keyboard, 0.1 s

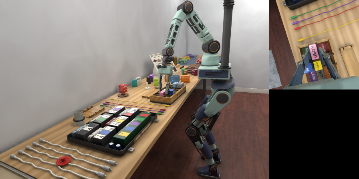R 183 390 1268, -17 96 -24, -84 -1 54, 38. Base. Camera 1235, -2 28 96, 100 7 0

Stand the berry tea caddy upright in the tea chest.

> r10
